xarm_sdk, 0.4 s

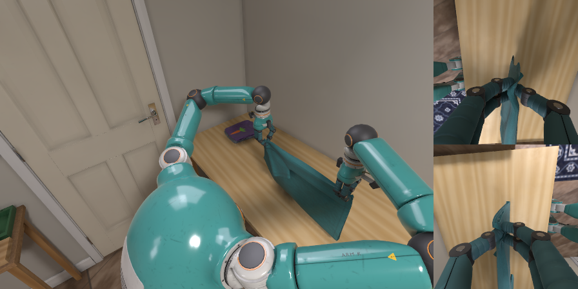R 476 -194 1039, 6 0 -100, -100 2 -6, 0, tips 0 -13 144, 12 1 145, -12 1 146. L 476 190 1039, 7 0 -100, 100 -2 7, 0, tips 0 20 143, 12 5 144, -12 4 143. Base. Camera -81 -427 1654, 37 72 -59, 84 -53 -12
right.set_servo_cartesian([476.1, -194.3, 1039.0, -176.4, 0.2, -91.0])
right.set_gripper_position(0)
right.move_thumb(0.0, -12.7, 144.2)
right.move_index(11.5, 1.1, 144.8)
right.move_middle(-11.5, 1.2, 146.3)
left.set_servo_cartesian([476.5, 189.8, 1038.7, 176.0, -0.3, 88.8])
left.set_gripper_position(0)
left.move_thumb(0.0, 20.0, 143.2)
left.move_index(11.5, 5.1, 144.1)
left.move_middle(-11.5, 4.1, 143.2)
base.move(0.0, 0.0, 0.0)

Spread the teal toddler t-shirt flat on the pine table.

right.set_servo_cartesian([464.8, -194.7, 1083.8, -173.7, 0.3, -91.4])
right.move_thumb(0.0, 14.7, 128.4)
right.move_index(11.5, -17.9, 133.6)
right.move_middle(-11.5, -21.6, 132.8)
left.set_servo_cartesian([465.2, 189.6, 1083.5, 173.3, -0.4, 88.8])
left.move_thumb(0.0, -3.5, 132.7)
left.move_index(11.5, 22.2, 133.0)
left.move_middle(-11.5, 19.3, 134.0)
base.move(-0.2, 0.1, 0.0)
